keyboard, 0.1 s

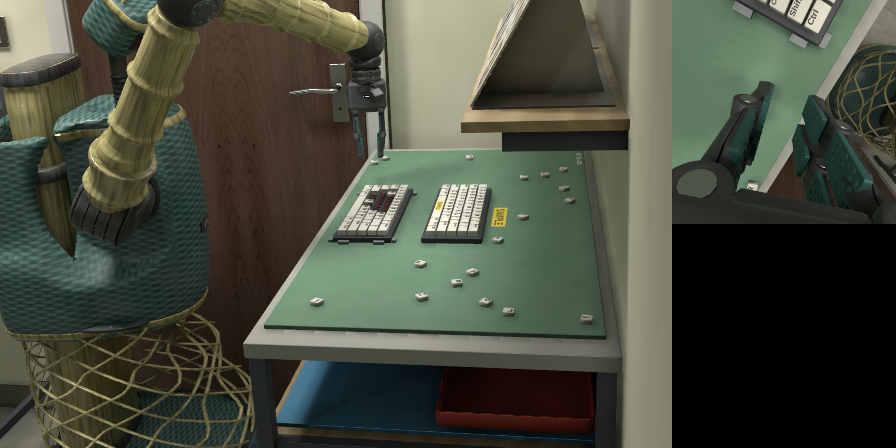R 39 509 1959, 0 100 -4, -100 0 4, 30. Base. Camera 600, -2 33 94, 100 7 0

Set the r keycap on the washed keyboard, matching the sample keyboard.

> d2 f3 w25 q1
